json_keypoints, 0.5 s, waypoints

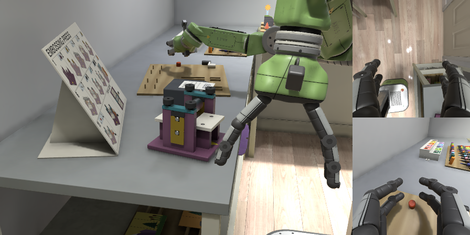R 631 -516 883, 43 -82 -39, -89 -46 0, 33, tips 18 -25 146, 18 24 146, -18 25 146, -18 -24 146. L 246 628 970, 8 23 -97, 99 -7 7, 126, tips 18 74 147, 18 -74 147, -18 -74 147, -18 74 147. Base. Camera 276 1134 1229, 20 -91 -36, -98 -22 0
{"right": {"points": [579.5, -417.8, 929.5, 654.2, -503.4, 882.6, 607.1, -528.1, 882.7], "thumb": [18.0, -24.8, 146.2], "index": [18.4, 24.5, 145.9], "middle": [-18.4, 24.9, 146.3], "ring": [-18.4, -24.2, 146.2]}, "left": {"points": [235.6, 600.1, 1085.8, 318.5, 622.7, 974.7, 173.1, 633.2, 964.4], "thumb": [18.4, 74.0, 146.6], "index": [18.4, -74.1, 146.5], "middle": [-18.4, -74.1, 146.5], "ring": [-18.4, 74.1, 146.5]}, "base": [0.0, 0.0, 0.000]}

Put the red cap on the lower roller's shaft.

{"right": {"points": [578.2, -418.0, 916.6, 652.6, -503.7, 869.7, 606.2, -528.1, 869.8], "thumb": [18.0, -24.5, 146.4], "index": [18.4, 23.9, 145.9], "middle": [-18.4, 23.9, 146.3], "ring": [-18.4, -24.1, 146.1]}, "left": {"points": [235.9, 601.4, 1085.7, 318.4, 623.4, 974.1, 173.1, 633.8, 964.3]}, "base": [-1.0, 0.6, -0.001]}
